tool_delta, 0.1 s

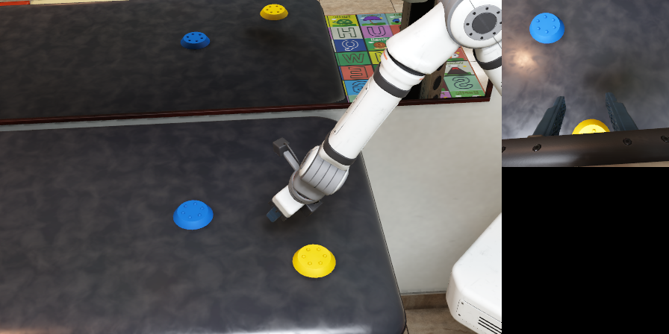R 46 999 1051, -29 83 47, 72 -13 68, 54. Camera 1994, -1 65 76, 100 2 0

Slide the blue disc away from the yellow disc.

R522493526515496486500
